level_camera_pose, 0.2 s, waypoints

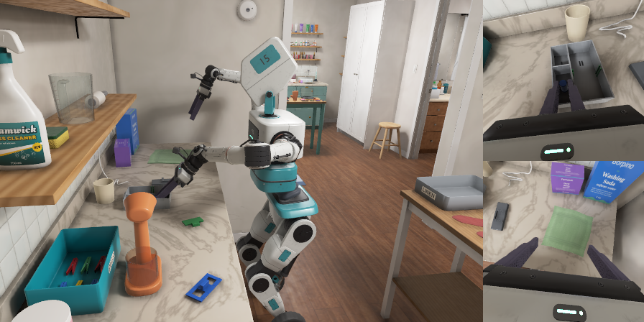R -265 415 1868, -44 90 -9, -19 0 98, 128. L -324 625 1264, -70 71 -10, -13 0 99, 22. Base. Camera 666, 1 34 94, 100 -2 0
R434604717456590491481500598128 L419656566430571490487500599022 B500500500

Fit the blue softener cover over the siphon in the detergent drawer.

L419652566430571490486500599033
